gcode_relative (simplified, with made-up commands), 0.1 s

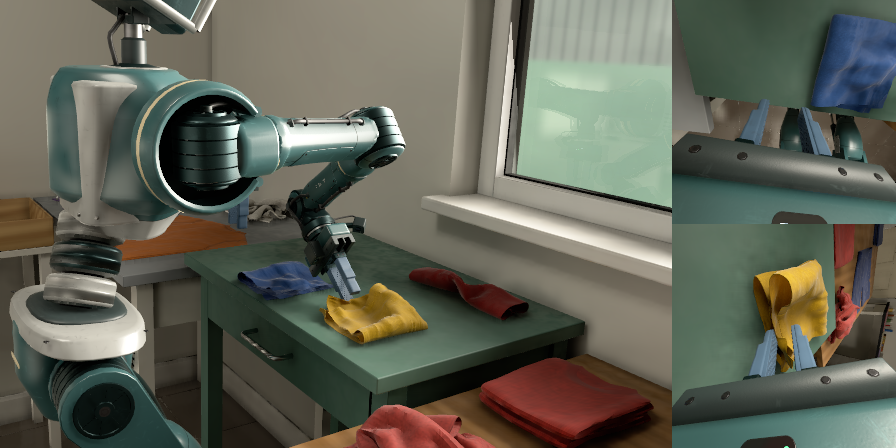R 392 -97 857, 1 -76 -65, 0 -65 76, 20. L 315 214 932, 0 0 -100, -7 -100 0, 38. Base. Camera -340 -1106 1291, 55 80 -24, 83 -56 4

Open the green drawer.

T1 G91 G1 X0.2 Y7.0 Z4.9 A1.8 B0.2 C0.0 S20.3
